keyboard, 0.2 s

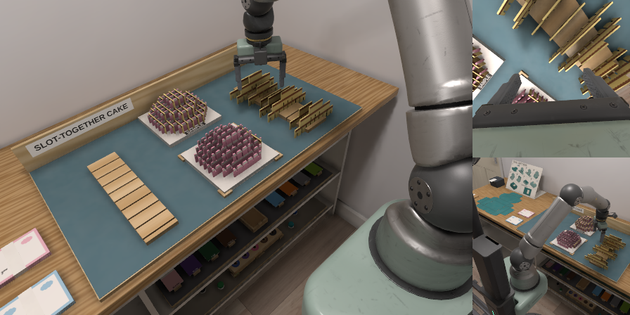R 30 474 789, 0 100 -1, 100 0 2, 104. Base. Camera 600, -5 69 72, 100 8 0

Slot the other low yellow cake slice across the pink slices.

> d14 f11 w33 q14
